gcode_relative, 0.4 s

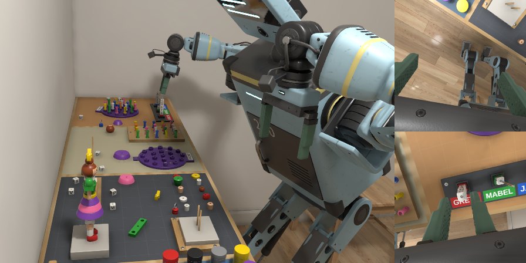R 147 -690 130, 20 -6 -98, -30 -95 0, 28. L 321 244 280, 0 0 -100, 0 -100 0, 110. Base. Camera 876 809 576, -49 -80 -35, -86 50 8

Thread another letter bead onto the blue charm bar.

M100 (base) -2.5 -21.7 0.0
